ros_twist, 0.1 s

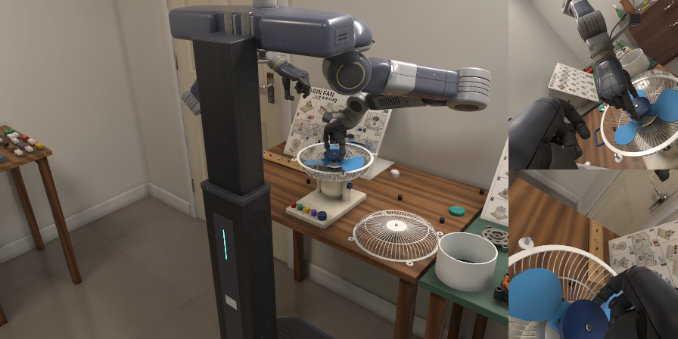R 304 -26 187, 2 0 -100, 34 94 1, 39, tips 15 9 124, 15 82 125, 6 45 63, -10 43 56, -22 42 51. L 361 164 316, 1 -29 -96, -4 96 -29, 25, tips 16 -19 107, 16 -75 108, 7 -43 74, -10 -40 66, -21 -39 59. Base. Camera -843 -822 811, 63 64 -44, 69 -72 -6

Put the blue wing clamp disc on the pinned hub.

right_twist: {linear: {x: 0.001, y: -0.001, z: -0.020}, angular: {x: 0.00, y: 0.00, z: 0.00}}
right_gripper: {position: 0.024}
right_thumb: {thumb_x: 0.009, thumb_y: -0.009, thumb_z: -0.003}
right_index: {index_x: -0.004, index_y: 0.018, index_z: 0.000}
right_middle: {middle_x: 0.000, middle_y: 0.000, middle_z: 0.000}
right_ring: {ring_x: 0.000, ring_y: 0.000, ring_z: 0.000}
right_little: {little_x: 0.000, little_y: 0.000, little_z: 0.000}
left_twist: {linear: {x: 0.000, y: 0.000, z: 0.000}, angular: {x: 0.00, y: 0.00, z: 0.00}}
left_gripper: {position: 0.025}
left_thumb: {thumb_x: 0.000, thumb_y: 0.000, thumb_z: 0.000}
left_index: {index_x: 0.000, index_y: 0.000, index_z: 0.000}
left_middle: {middle_x: 0.000, middle_y: 0.000, middle_z: 0.000}
left_ring: {ring_x: 0.000, ring_y: 0.000, ring_z: 0.000}
left_little: {little_x: 0.000, little_y: 0.000, little_z: 0.000}
cmd_vel: {linear: {x: 0.000, y: 0.000}, angular: {z: 0.00}}
